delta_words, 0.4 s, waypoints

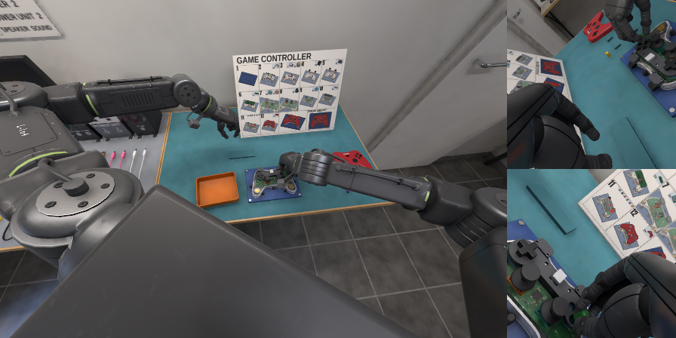R 111 507 295, 5 100 2, -29 -1 96, 3, tips 13 30 105, 20 47 105, 6 46 106, -8 34 53, -18 33 48. L -79 445 406, 0 100 0, -98 0 -19, 8, tips 13 -25 104, 13 -54 106, 6 -36 62, -8 -34 56, -18 -33 49. Base. Head 29 59. Camera 566, 0 86 52, 100 0 0

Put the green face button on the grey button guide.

R left 2 down 3 near 2 close 3t500503499i500499500m500498499r500500500l500500500 L right 0 tipaway 0 open 1t500501500i500500500m500500500r500500500l500500500 B500500500
